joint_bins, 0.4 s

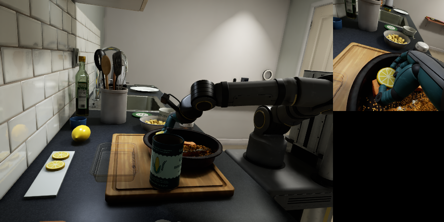R joints -89 60 -91 111 19 57 111, 472 23 74, 48 -12 -87, -25 -97 -1, 27, tips 13 12 91, 13 67 91, 5 37 61. Torso joints 521. Base. Camera 604 654 314, -21 -95 -24, -98 20 9

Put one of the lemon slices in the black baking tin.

129 133 137 134 133 121 133 84 128 128 128 128 128 128 128 128 128 128 128 128 128
